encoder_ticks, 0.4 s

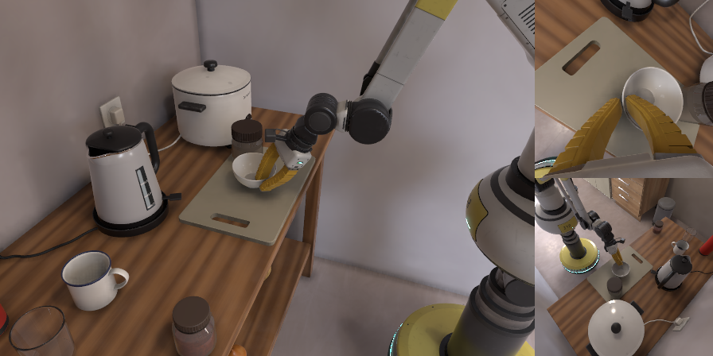R joints -8 49 160 -3 58 139, 665 76 46, 53 3 -85, 66 -65 39, 7. Torso joints 130. Camera 371 846 644, 28 -77 -57, -94 -35 1
1959,2609,3867,2014,2710,3626,7,130

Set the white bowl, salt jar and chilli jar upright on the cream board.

1958,2609,3868,2013,2709,3627,36,130
